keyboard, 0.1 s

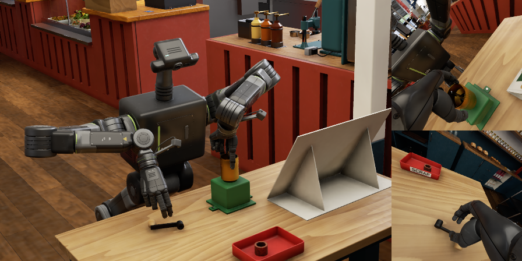R -137 831 1668, 15 99 3, 19 0 -98, 25, tips 15 27 124, 24 67 125, 6 67 125, -10 40 66, -21 39 60. L 66 742 1826, 1 100 0, 21 0 -98, 69, tips 15 -5 124, 24 -89 125, 6 -89 125, -10 -41 60, -22 -41 54. Base. Camera 1736, -2 33 94, 100 6 0

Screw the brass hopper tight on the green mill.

R> d1 L> d1 w1 q12
